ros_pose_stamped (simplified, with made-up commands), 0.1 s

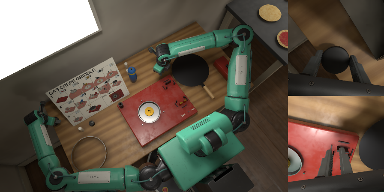R 527 -119 191, 0 0 -100, 38 -93 0, 15. L 666 590 54, 15 -15 -98, -71 -71 0, 56. Base. Camera 74 235 1280, 33 -16 -93, -53 -85 -4
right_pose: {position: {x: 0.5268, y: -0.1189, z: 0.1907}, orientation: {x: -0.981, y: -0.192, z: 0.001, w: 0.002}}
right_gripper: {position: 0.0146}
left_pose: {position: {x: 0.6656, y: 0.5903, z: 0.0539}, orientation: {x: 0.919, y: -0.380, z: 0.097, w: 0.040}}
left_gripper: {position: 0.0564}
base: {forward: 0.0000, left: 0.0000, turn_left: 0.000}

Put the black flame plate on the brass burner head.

right_pose: {position: {x: 0.5261, y: -0.1182, z: 0.1912}, orientation: {x: -0.981, y: -0.192, z: 0.000, w: 0.002}}
left_pose: {position: {x: 0.6091, y: 0.5713, z: 0.0724}, orientation: {x: 0.910, y: -0.400, z: 0.096, w: 0.043}}
left_gripper: {position: 0.0465}
base: {forward: -0.0001, left: 0.0000, turn_left: 0.000}
